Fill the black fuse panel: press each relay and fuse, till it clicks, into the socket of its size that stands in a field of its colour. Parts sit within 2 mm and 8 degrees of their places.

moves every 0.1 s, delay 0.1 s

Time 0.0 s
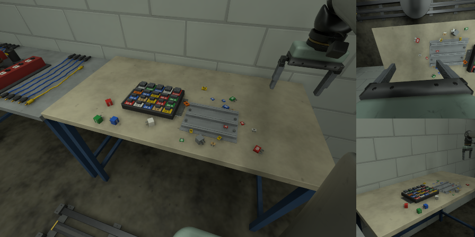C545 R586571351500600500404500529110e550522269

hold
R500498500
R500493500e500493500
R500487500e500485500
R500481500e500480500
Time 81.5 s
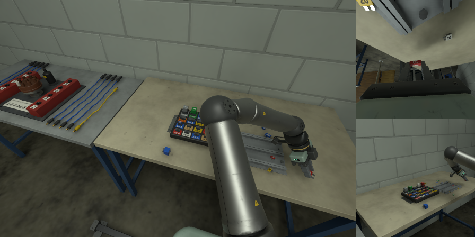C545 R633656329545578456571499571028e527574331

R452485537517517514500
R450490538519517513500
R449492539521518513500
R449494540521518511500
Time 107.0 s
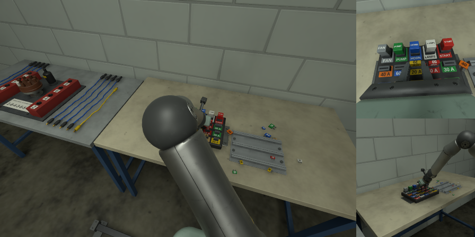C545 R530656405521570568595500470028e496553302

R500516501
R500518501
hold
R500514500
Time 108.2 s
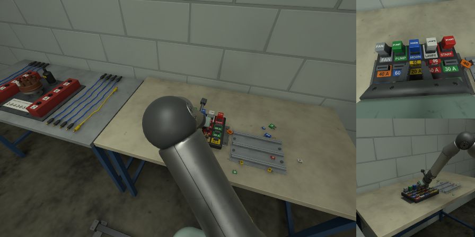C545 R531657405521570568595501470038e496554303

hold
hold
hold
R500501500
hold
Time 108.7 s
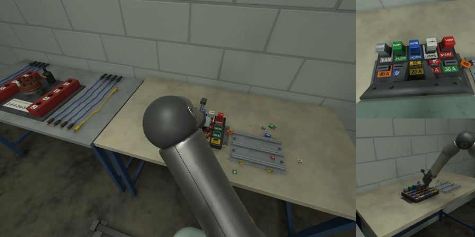C545 R531657405521570568595500470037e496554303

hold
hold
R501493499
R503484498499500500500
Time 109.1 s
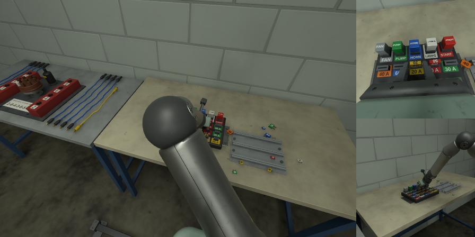C545 R531657405521570568595500470037e496554303

R513478494496500501500
R523478489492500502494
R532483485490500503500
R536489482489500504500e568474496
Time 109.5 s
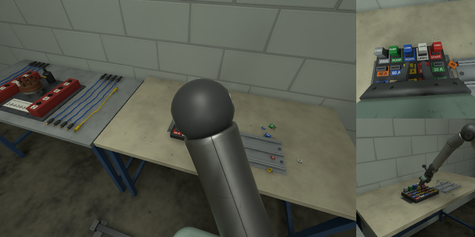C545 R538648401520576562595500470031e509544300

R538492482488500504500
R538495481487500504500
R539497481487500504500
R542499480487500505500
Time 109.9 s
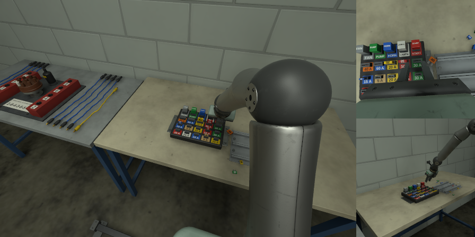C545 R556645392515588545595499470031e543534297

R548500477485501505500
R554502474483501505500
R555503473482500506500e549508498
R556504473482500506500e555513497
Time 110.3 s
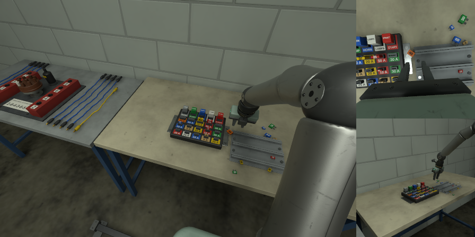C545 R576646382509596525595500469031e558534295

R557505474483501506500e557519497
R555506474483501506500e557524497
R556507474482500505500e557530497
R556508474482500505500e556536497
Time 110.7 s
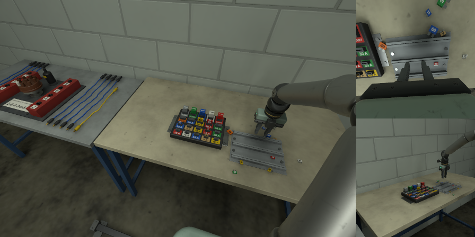C545 R603648369498600495595500469031e589546294

R555509474483501506500e552541498
R554511474483501505500e549547499
R553514475483500505500e550559498
R550516477484500505500e548569497
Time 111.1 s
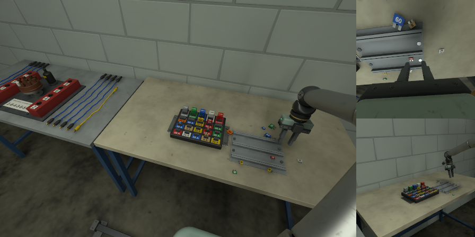C545 R624652359491596473595500468031e606560293

R544518479486500504500e540572498
R535520483488500503500e530574499
R523521489492500502500e519563500
R513519494495500501500e509546501
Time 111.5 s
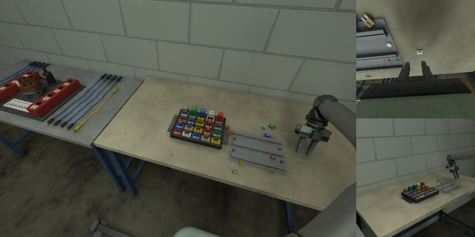C545 R642660350484588455595501467031e624591291

R504510498e503523501
R500504500
hold
hold
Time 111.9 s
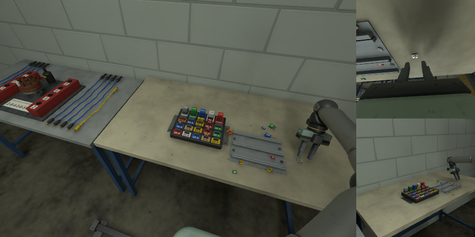C545 R644664349484587453595500467031e626604291

hold
R499501500
R499509499501500500500
R499516497502499499500e503497494
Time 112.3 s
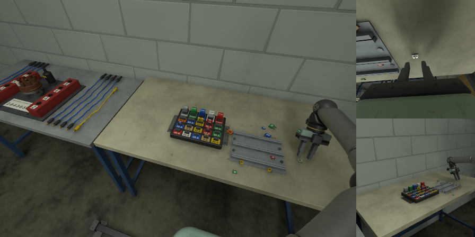C545 R644664349484587453595500468031e626603291

R499516497e502497495
R499512499501500500500e501501499
R500508500
R501504500
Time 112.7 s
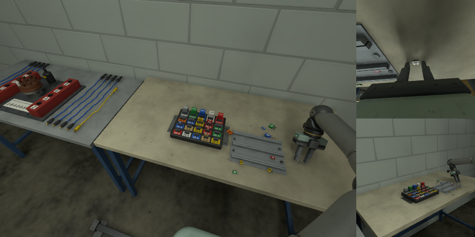C545 R643671348485588454595500468031e627604289

hold
hold
R500501500500500500469
hold
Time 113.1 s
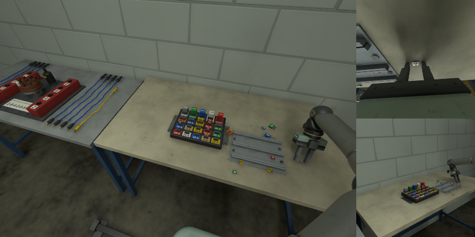C545 R644671348485588455595500468025e627604290

hold
hold
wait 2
R499493500500501500500
R496485499500503500500
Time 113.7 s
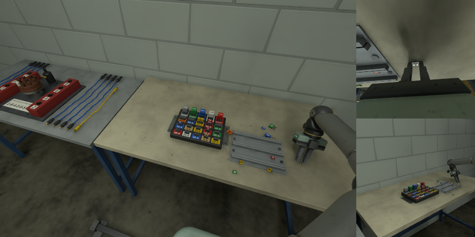C545 R644671348485588455595500468018e627604290

R486480496500510500500
R474478492500520500500
R460482489500530500500e508476470
R450488487500538501500
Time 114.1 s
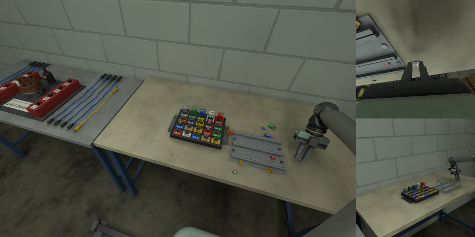C545 R633662345473588461582499442018e629595281

R446493486500542501500
R446497486500542501500
R446500486500542501500
R447502486500542501500e501480452
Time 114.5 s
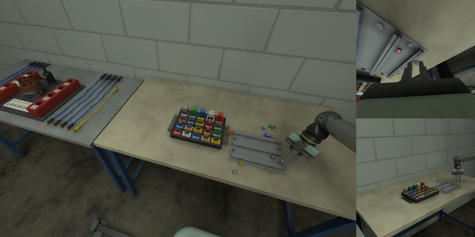C545 R612660340457588481540499408018e632588266

R448506487501542501500e497478456
R452511488501539501500e494478464
R464517490500530501500
R476522494500520501500
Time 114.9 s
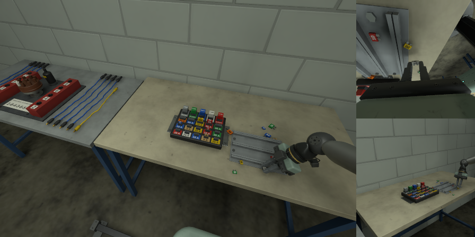C545 R591664335453588509481500402018e631578248

R488520497500510500500
R496514499
R499507500
R500502500500500500500
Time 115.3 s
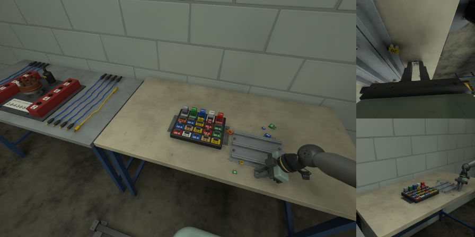C545 R586671333454588515469500405018e630576247

hold
hold
R500502500500500500513
hold
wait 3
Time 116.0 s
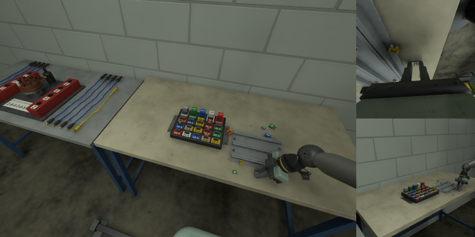C545 R586671333454588515468500405031e630576247

hold
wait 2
R500500501502500504500
R501498500503500509500
R501498500504500513500
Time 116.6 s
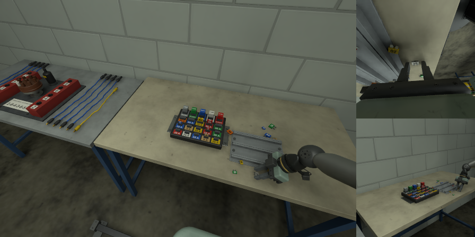C545 R586671333451585517468500405031e632581244

R501499500505500514500
R501501500504500512500
R501502500503500510500
R501502500502500506500
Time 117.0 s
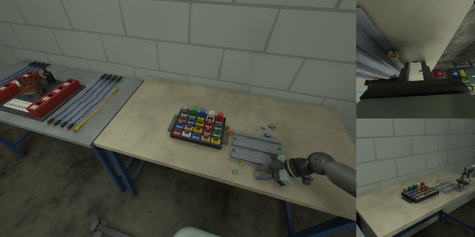C545 R586670333437575521468500405031e635592238

R500503500501500502469
R500503500
hold
hold
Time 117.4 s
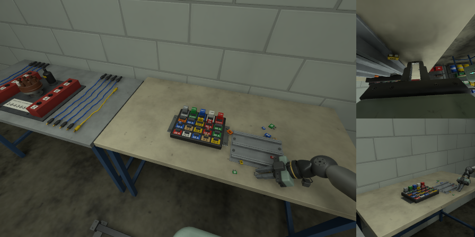C545 R587670333432570523468500405018e636597236

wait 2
R500494501
R498484502500499498500
R492472505499496495500
R484466510497491491500
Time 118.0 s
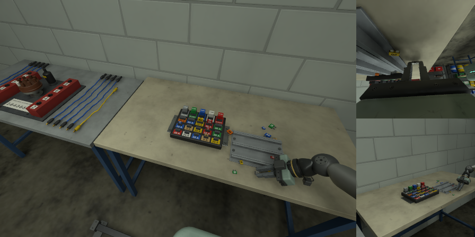C545 R586666334434572522469501405018e635591238

R469468520496482483500e486454552
R456473528497475476500
R449481533499471472500
R449487533502471471500
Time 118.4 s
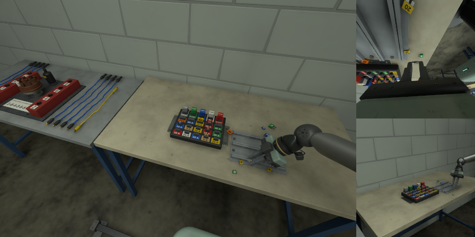C545 R574654342450586504494501400018e628575257

R449492533506471471500e444462572
R449494533510470471500e440469563
R449497533513469472500e437475554
R449498534516470474500e437480545
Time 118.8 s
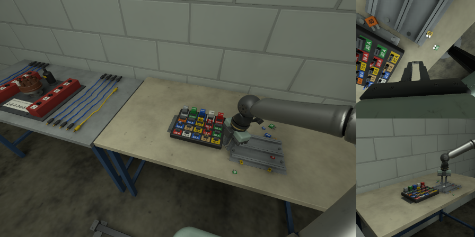C545 R548649358499600500545500410018e598555296

R450500534519470477500e440486536
R452502534521470479500e445492529
R454505534523471482500e452498525
R456507532523473485500e460503523
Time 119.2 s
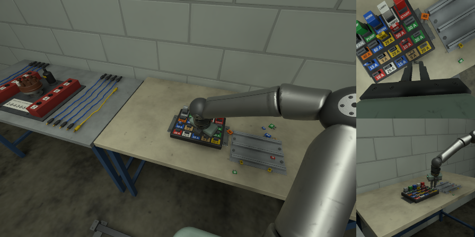C545 R527649374526590534580500440018e573551310

R464510527520477490500e471509520
R472513520516482494500e482513518
R484515512510489497500
R493515505504495499500
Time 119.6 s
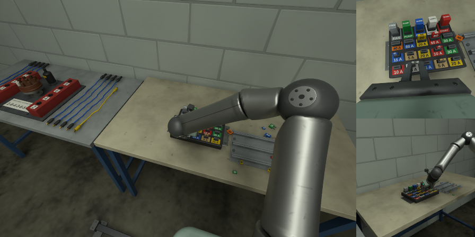C545 R513653384523574563594500465018e565554317

R499509501
R501503500500500500500
R501501499
R501501500500500500500
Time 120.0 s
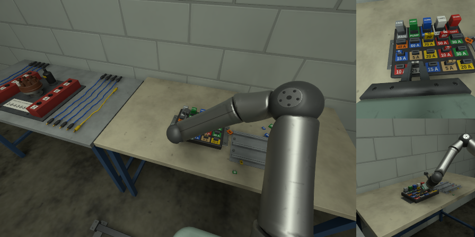C545 R511656385521571567595500470018e563557319

hold
hold
R500501499
R501503499
R501504500
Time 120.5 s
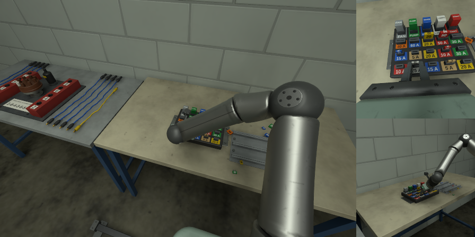C545 R511657385521571567595500470018e563557319

R500503500
R500502500
R500504500
R500510500
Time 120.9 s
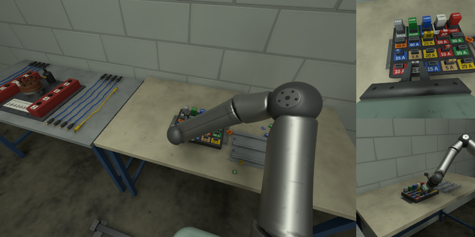C545 R511658385521571567595500470018e563558320

R500515500
R500513500
hold
R500505500
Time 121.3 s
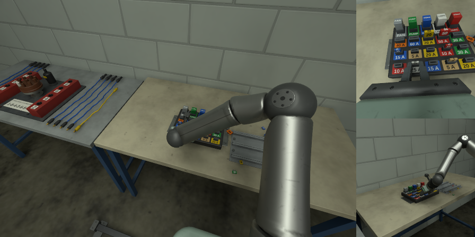C545 R511660386522569569595500470018e562559322

R500499500
R500498500
hold
hold
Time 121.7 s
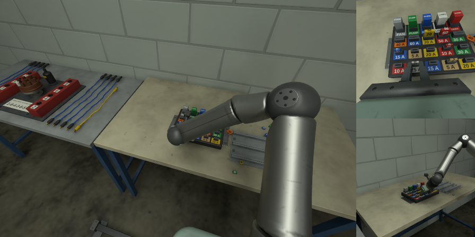C545 R511659385521572567595500470018e563558320

R500499500501500500510
R500500500501500500509e502503501
Re502503501
hold
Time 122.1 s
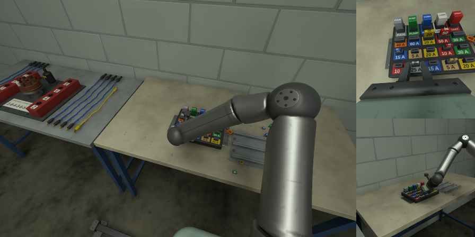C545 R511659385521571567595500470027e563558321

hold
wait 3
R501492500
R503484500499501500500
R513478501497503501500
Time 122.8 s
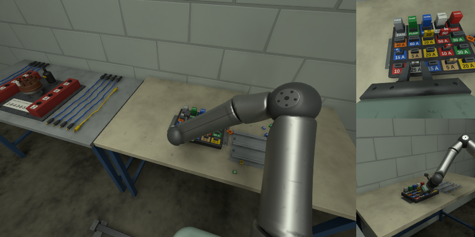C545 R512657385521571567595500470027e564556318

R525477504495506502504e515483481
R541481506492511503500e522487481
R553488508490514504500e527493482
R559494509490515505500e529499485
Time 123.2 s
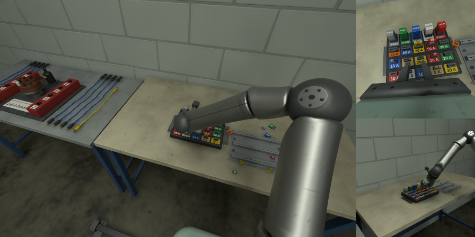C545 R523649387525577559592500460031e570551312

R559497509490515506500e528503488
R558500509490516507500e528508492
R559502509490516507500e528512494
R559504509490515508500e528516496
